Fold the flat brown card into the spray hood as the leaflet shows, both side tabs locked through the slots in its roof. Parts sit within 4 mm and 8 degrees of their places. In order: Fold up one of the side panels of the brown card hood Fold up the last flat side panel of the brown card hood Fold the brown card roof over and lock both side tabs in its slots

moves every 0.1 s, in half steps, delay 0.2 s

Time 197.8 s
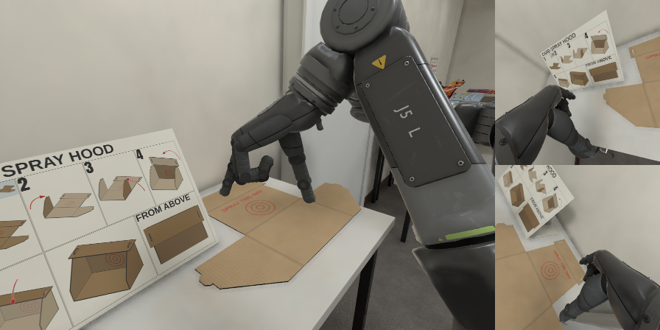C521 R534536424500600500402500522072t515488623i515605624m506543576r490540570l478538562e601530469 L507538329500600500598500478072t515512623i515394624m506456574r490460566l478461560e556547276

R528556468492510500500t500512501i500488501e513516514 L460550525500516500500t500488501i500512501e506496480
R541570454490512500500t500511499i500487494 L446564534500524500500t500489499i500513495e503508495
R548578447488516501500t500510494i500489490e508532507 L437572540500528502500t500490494i500511491e499522515
R553580442486516501500t500511488i501489484e508524507 L436578546500532502500t500489488i501511484
R550582445486516501500t501511484i500496492e503528503 L442582543500532502500t501489484i500504492e496538540
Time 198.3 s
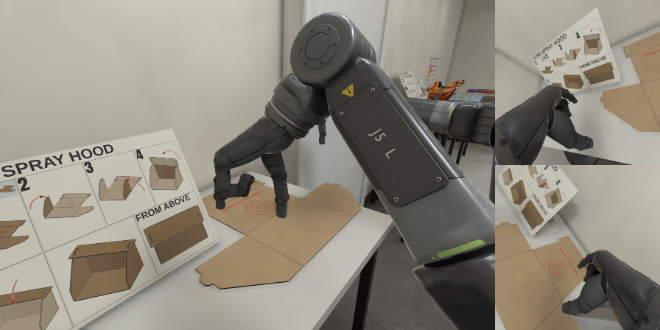C521 R540548416499600494404501529047t515503624i515587622m506544574r490540566l479539560e604535471 L498549334501600500594499465048t515497624i515412622m506456574r490460566l478461560e556548275

R546588449487514499500t500504491i500496493 L447586540500530502500t500496491i500503493
R541594454489512498500t499501497i499500500 L452594535502526502500t499498496i499500499
R536596460490510500500t499503500i500496499m500500499l500500499 L459598529502522502500t499497500i500504499m500500499r500499499l501500499
R535598464492510500500t500501498i500499498m501500500l499500500 L467602525500520502500t500499499i500501498m501500500r500499500l501500500
R534598468494510499500t500501500i500499499m501500500l500500499 L474600522500518502500t500499501i500502500m501500500
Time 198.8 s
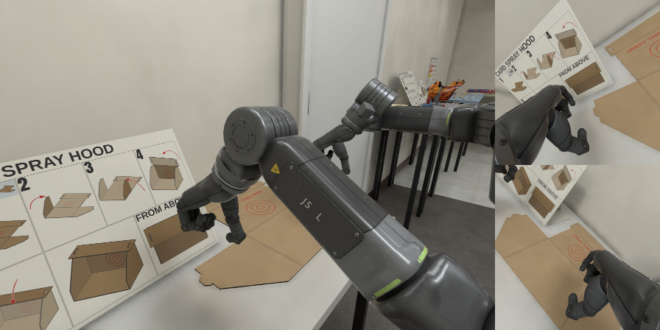C521 R552571403498599484409505540033t515514610i515579610m506544574r490540566l479539560e604545471 L484571344501600500582500443032t515486609i515420610m506456574r490460566l478461560e556557284

R531588475494508501500t501505499i501495498m500500498r500501498l500500498 L481592518500516502500t501495499i501506498m500500498r500500498l500500498
R529570482494504501500t500500498i500500499m499500500r500501500l501500500 L488574513500512502500t500500499i500500499m499500500r500501500l499500500
R521546492r500500501 L495548507t501496498i501503498m499500499r500500499l500500499
R511522496t500498499 L500524502t500502499i499497500m500500501r500500501l500500501
R506506499 Lt500502499i500498500m500500501
